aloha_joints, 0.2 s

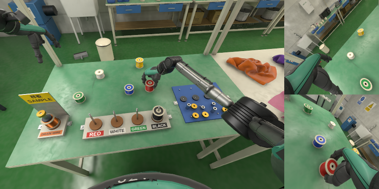R joints 45 26 -44 68 60 -56 -26, 592 -125 40, 0 0 -100, 69 72 0, 43, tips 15 15 124, 24 73 125, 6 73 125, -10 41 63, -21 40 57. L joints 63 46 -38 76 63 -74 -2, 624 322 268, 0 -1 -100, -96 29 -1, 96, tips 15 12 123, 24 -105 124, 6 -106 125, -10 -40 66, -21 -39 60. Torso joints 338. Base. Head -8 49. Camera 95 -11 569, 62 -9 -78, -13 -99 1
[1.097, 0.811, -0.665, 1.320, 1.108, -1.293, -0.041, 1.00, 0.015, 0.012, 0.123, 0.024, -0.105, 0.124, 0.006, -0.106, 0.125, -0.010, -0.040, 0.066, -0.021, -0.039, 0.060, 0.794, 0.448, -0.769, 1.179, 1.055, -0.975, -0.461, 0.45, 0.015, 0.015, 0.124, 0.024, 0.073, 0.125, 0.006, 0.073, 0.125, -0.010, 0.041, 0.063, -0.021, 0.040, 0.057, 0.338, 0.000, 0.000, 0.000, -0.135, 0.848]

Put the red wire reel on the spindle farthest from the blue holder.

[1.096, 0.813, -0.665, 1.323, 1.108, -1.293, -0.040, 1.00, 0.015, 0.012, 0.123, 0.023, -0.106, 0.124, 0.006, -0.106, 0.125, -0.010, -0.040, 0.066, -0.021, -0.039, 0.059, 0.803, 0.463, -0.764, 1.218, 1.059, -1.007, -0.445, 0.29, 0.016, 0.033, 0.121, 0.023, 0.063, 0.123, 0.006, 0.064, 0.123, -0.010, 0.041, 0.060, -0.021, 0.040, 0.055, 0.338, 0.000, 0.000, 0.000, -0.137, 0.846]
